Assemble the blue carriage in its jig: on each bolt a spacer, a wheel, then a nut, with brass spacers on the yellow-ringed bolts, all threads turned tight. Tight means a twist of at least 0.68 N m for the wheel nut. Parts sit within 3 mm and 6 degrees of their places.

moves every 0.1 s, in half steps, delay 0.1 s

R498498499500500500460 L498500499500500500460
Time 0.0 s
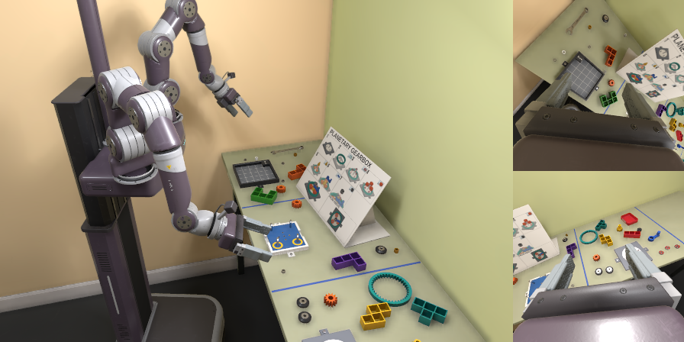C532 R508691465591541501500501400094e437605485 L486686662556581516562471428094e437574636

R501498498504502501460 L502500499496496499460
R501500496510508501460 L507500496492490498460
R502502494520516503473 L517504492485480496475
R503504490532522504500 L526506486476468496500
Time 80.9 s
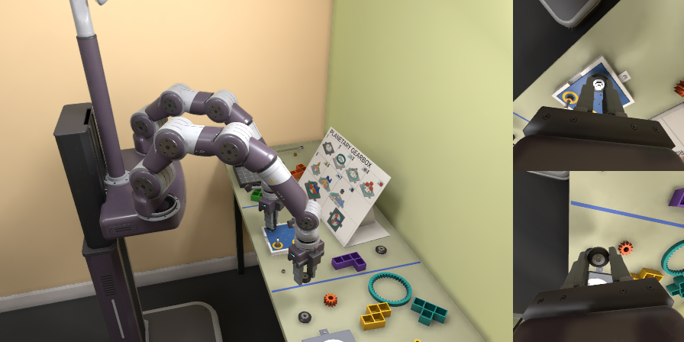C532 R534734475500600500582500557038e486628489 L512750558500600500539500592020e471639573

L499498502500396500500
L498498501500396500500
L498498501500396500500
L498496501501396498500
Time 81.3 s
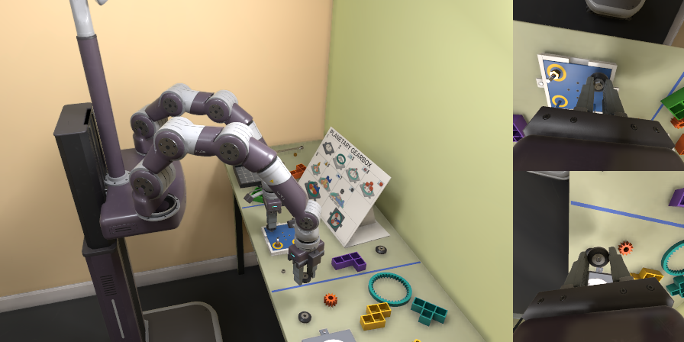C532 R534734475500600500582500557038e486628489 L512750558500600500462500593020e471639573

L498496501501396498500
L498498501500404500500
L498500501500440500500
L498498501500478500500
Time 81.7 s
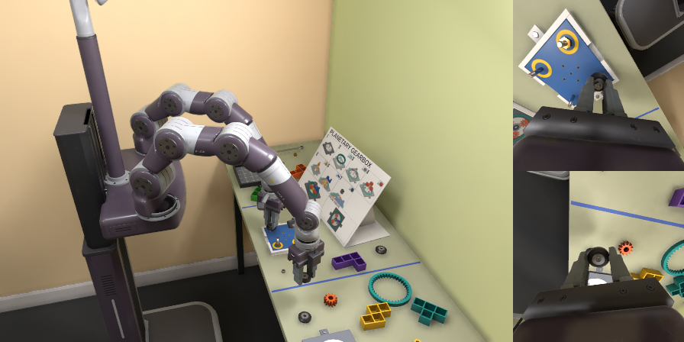C532 R534734475500600500582500557038e486628489 L512750558500600500414500551020e471639573

hold
hold
L498498501500502500480
hold
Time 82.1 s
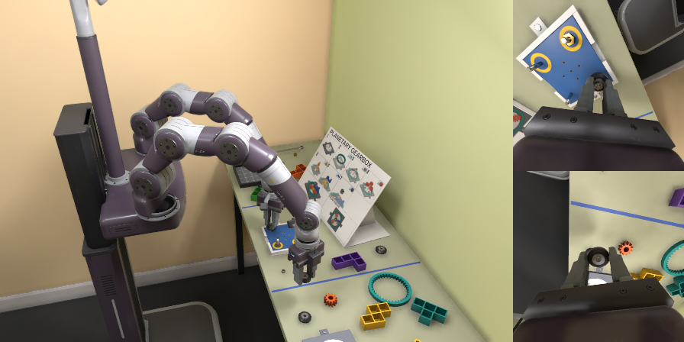C532 R534734475500600500582500557038e486628489 L512750558500600500413500549014e471638573

hold
hold
L500498500500506500500
L498498499500544500500
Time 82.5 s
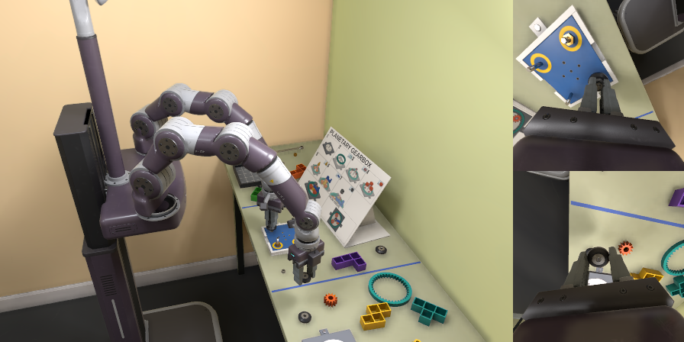C532 R534734476500600500582500557038e486628489 L512750558500600500414500551012e471639573

L498500501498584499500
L498500501498602499500
L498500501500604500500
L498500501500604500500
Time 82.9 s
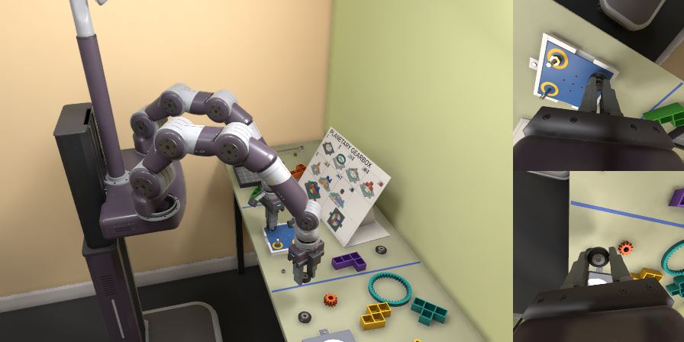C532 R534734475500600500582500557038e486628489 L512750558500600500468500595012e471639573

L498500501498604499500
L498500501499604502500
L498500501499606502500
L498500501498606501500
